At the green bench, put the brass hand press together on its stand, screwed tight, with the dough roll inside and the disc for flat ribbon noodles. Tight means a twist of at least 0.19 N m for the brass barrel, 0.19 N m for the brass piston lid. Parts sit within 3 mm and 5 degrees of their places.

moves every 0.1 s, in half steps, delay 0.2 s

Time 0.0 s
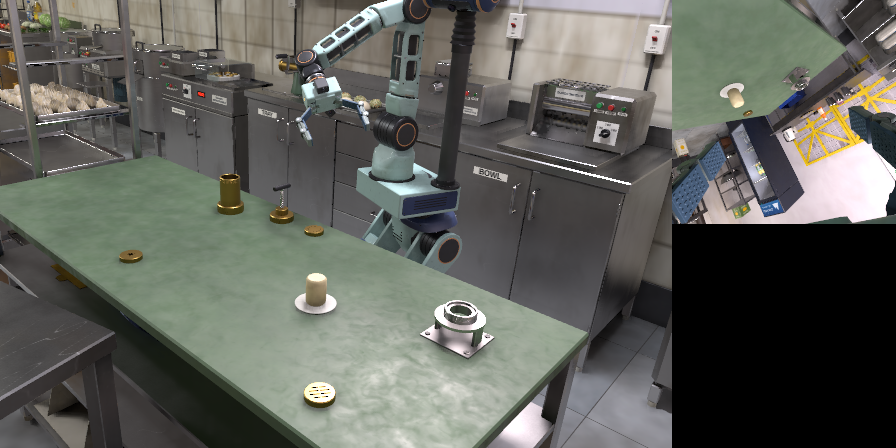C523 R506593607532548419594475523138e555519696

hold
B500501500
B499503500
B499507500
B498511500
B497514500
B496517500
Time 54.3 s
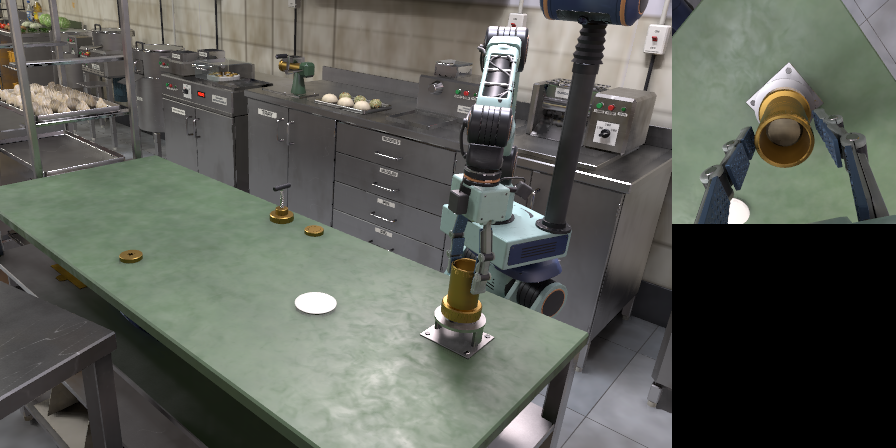C523 R567626489500600500545500411072e591533570

R500500500500456500500
R502500501500464500500
R499500502500464500500
R500502500500466500500e468504508
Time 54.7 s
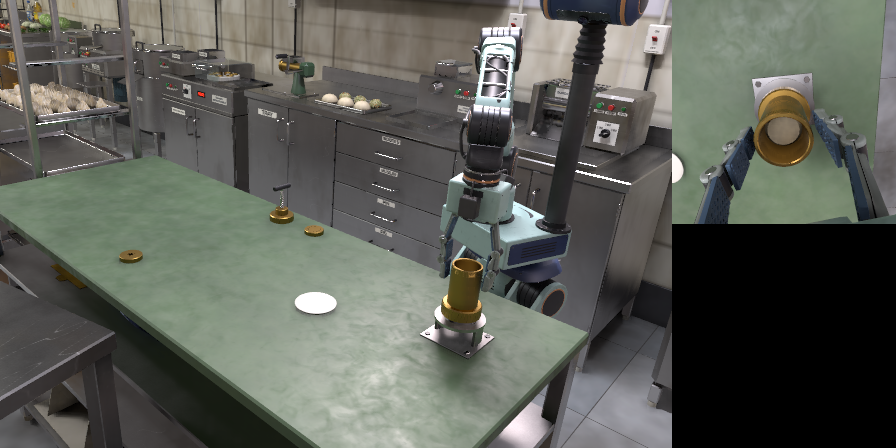C523 R567626489500600500584500446072e588534571

R500502500500468500500e442510516
R497500500500480500500
R498498499
hold
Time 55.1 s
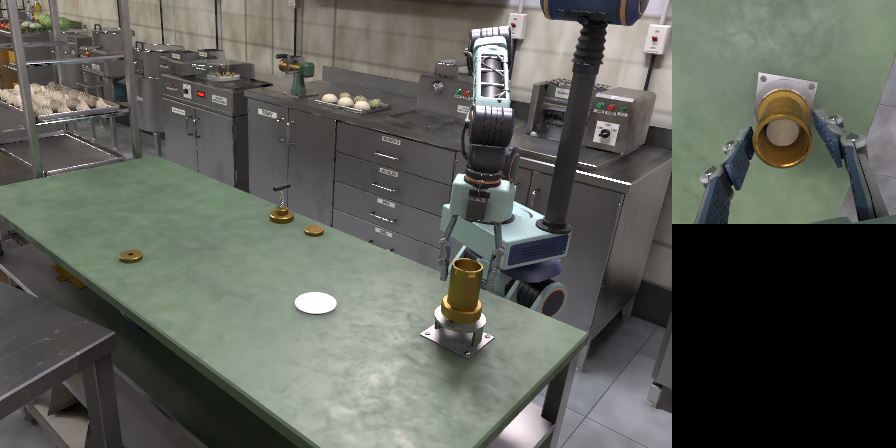C523 R568626489499600500596501472072e582534573

R500500500498500499474
hold
hold
hold
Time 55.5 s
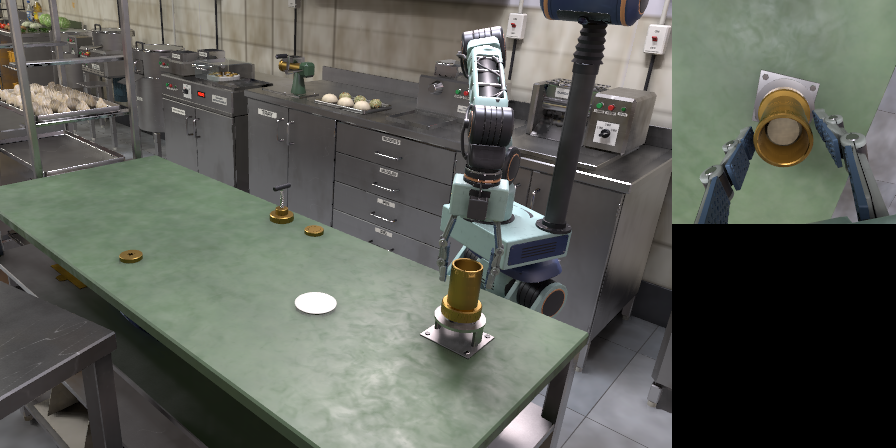C523 R567626489500600500597500476072e580535573

hold
hold
hold
hold
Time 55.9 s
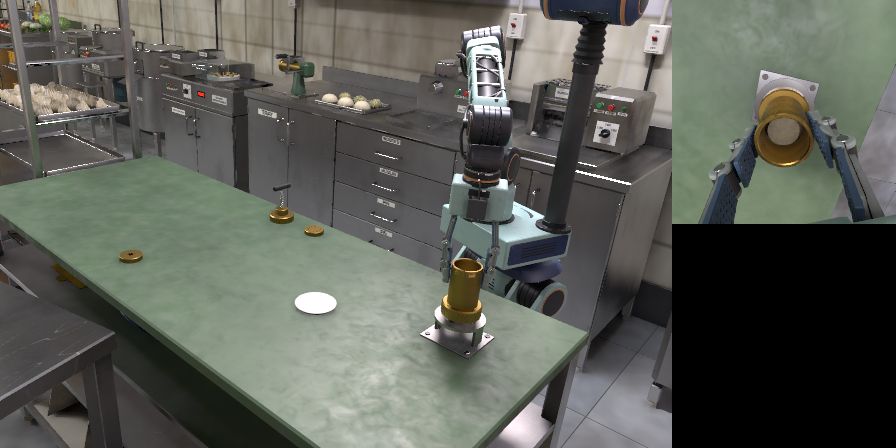C523 R567626489500600500597500476058e580535574

R500500500500508500500
R500500500500546500500
R500500500500584500500
R500500500500602500500
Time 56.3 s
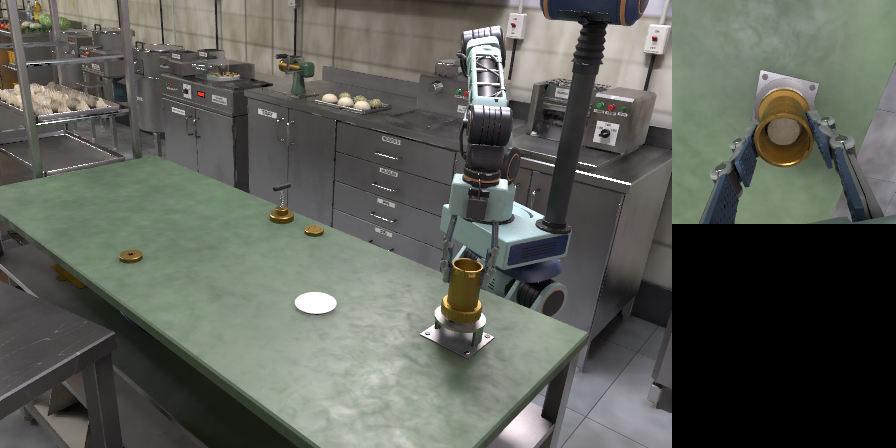C523 R567626489500600500596500473057e580535574

R500500500500606500500
R500500500500606500500
R500500500500606500500
R500500500500604500500
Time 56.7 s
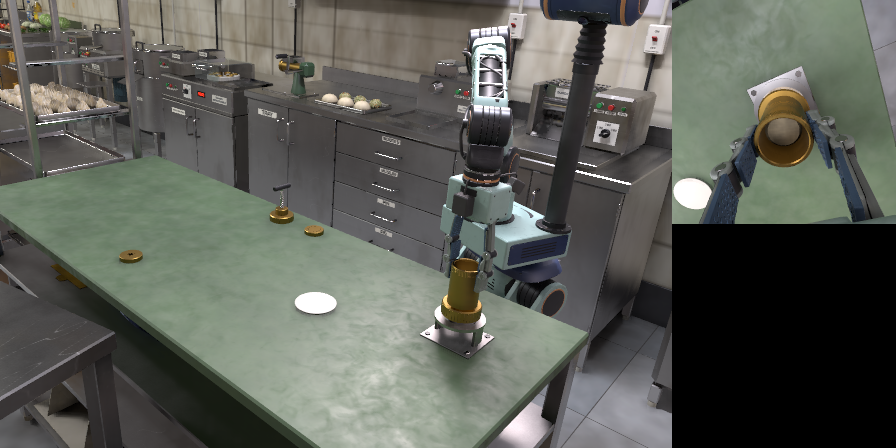C523 R567626489500600500556500417057e584534573

R500500500500606500500
R500500500500608500500
R500500500499604502500
R500500500499606502500
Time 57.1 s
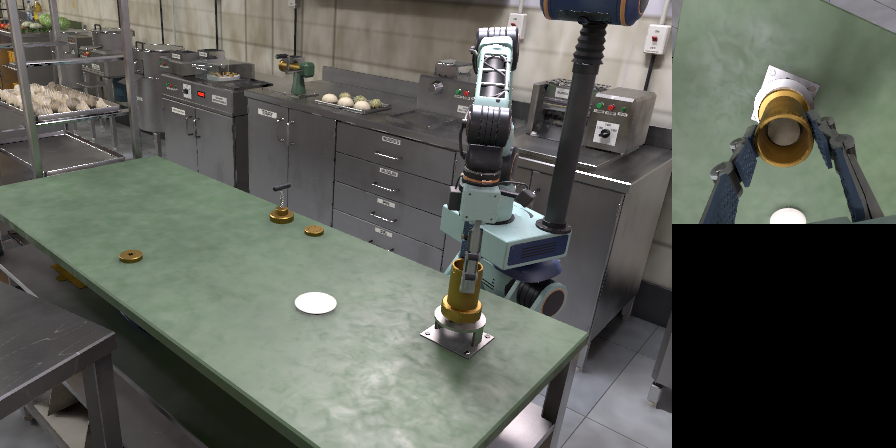C523 R567626489500600500479500402057e587534571

R500500500499606502500
R500500500499606502500
R500500500500608503500
R500500500500606503500
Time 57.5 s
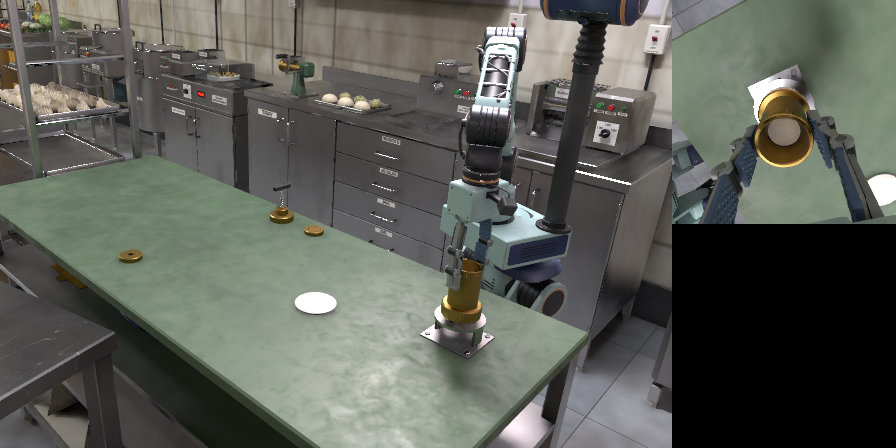C523 R567626489501600500416501446057e591533570

R502500501500606503500
R502500501500606503500
R502500501500608503500
R502500501500606503500
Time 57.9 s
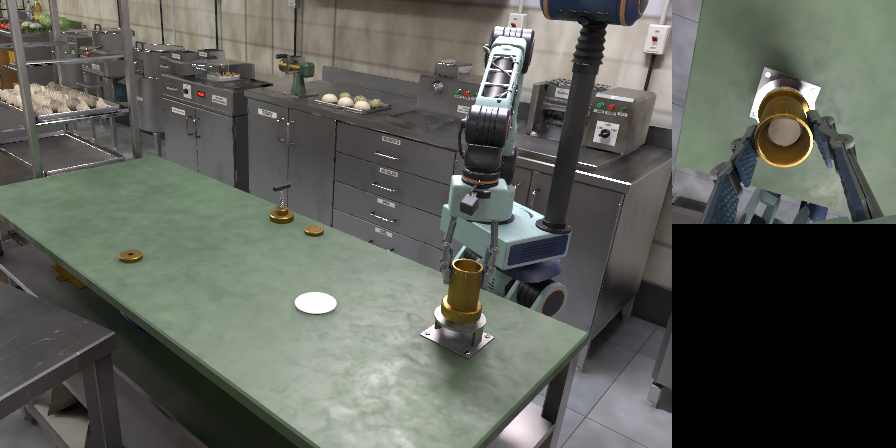C523 R567627489501600500403501523057e594533569

R502500501500606503500e527500491
R502500501502608501500
R502500501502606501500
R502498501502606501500
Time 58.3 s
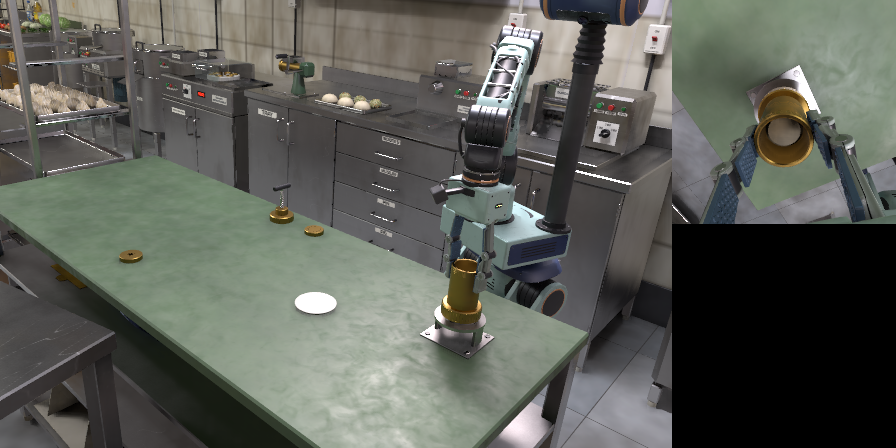C523 R567627489501600499450501586057e598533568

R502498501502606501500
R502498501502606501500
R502498501500606500500
R502498501500608500500
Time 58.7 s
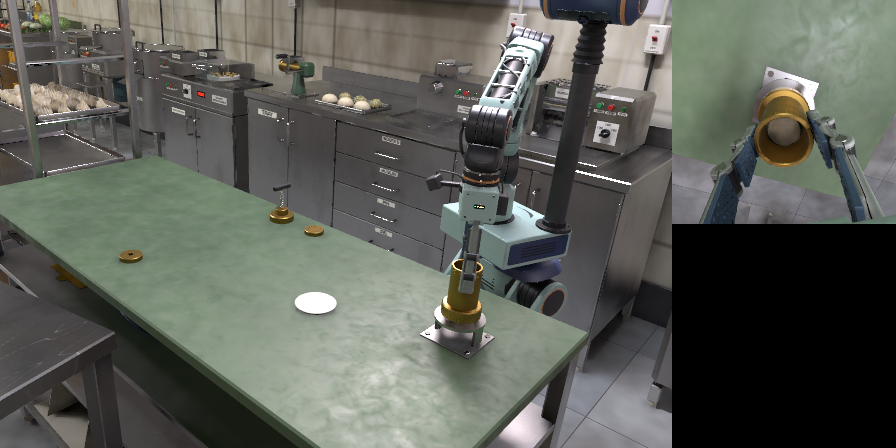C523 R567627489500600499527501596057e603534567

R502498501500606500500
R502498501500606500500
R502498501500602500500e525510487
R503500500500566500500
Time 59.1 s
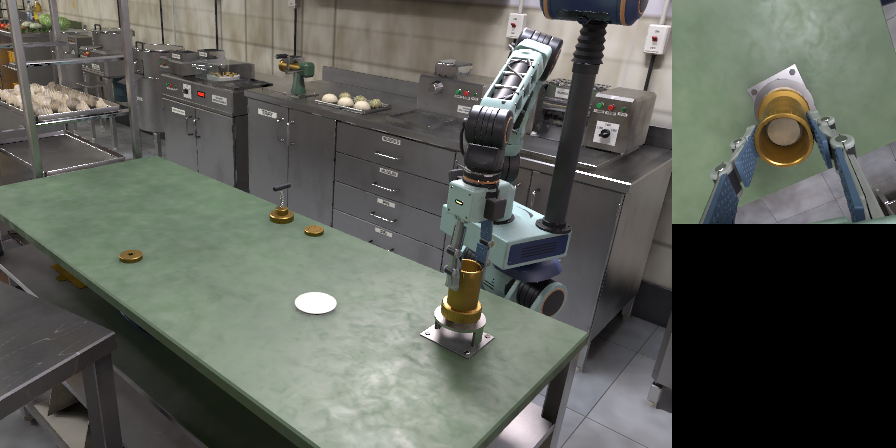C523 R567627489500600500582500557057e606535565

hold
R502498501
hold
R502500501500504500517
